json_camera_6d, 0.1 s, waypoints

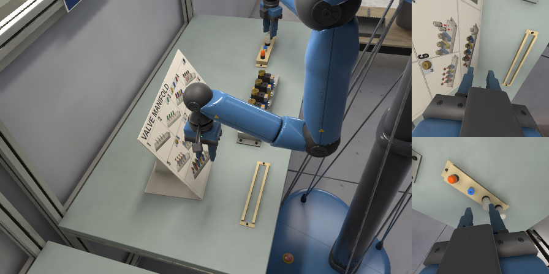R 278 -458 1556, 9 68 73, -48 -61 63, 39. L 1 51 1061, 9 67 74, 95 16 -26, 33. Base. Camera 953, -9 -68 -73
{"right": {"position": [0.278, -0.458, 1.556], "rotation": [-0.870, 0.410, -0.272, -0.484, -0.609, 0.629], "gripper": 0.039}, "left": {"position": [0.001, 0.051, 1.061], "rotation": [0.296, -0.723, 0.624, 0.951, 0.161, -0.264], "gripper": 0.033}, "base": [0.000, 0.000, 0.000]}

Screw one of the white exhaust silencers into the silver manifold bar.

{"right": {"position": [0.274, -0.466, 1.568], "rotation": [-0.781, 0.504, -0.369, -0.618, -0.541, 0.570], "gripper": 0.039}, "left": {"position": [-0.002, 0.053, 1.059], "rotation": [0.292, -0.720, 0.630, 0.952, 0.160, -0.260], "gripper": 0.033}, "base": [0.000, 0.000, 0.000]}
